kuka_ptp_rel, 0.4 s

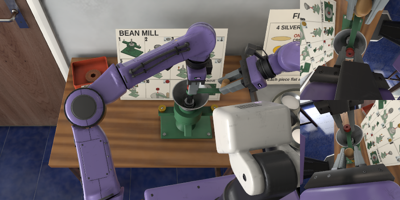R joints 170 55 21 122 3 -54 130, 431 -134 266, 13 76 -64, 98 -17 0, 26. L joints 119 11 87 83 -22 -118 13, 448 -35 263, 0 0 -100, -99 16 0, 27. Torso joints 628. Base. Camera -34 160 979, 54 -6 -84, -16 -99 -3

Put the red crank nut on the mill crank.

R: GRIP(16.5)
L: PTP_REL {A1 -10.16, A2 -0.96, A3 12.02, A4 0.29, A5 -2.16, A6 -13.45, A7 -39.81}
L: GRIP(0.3)
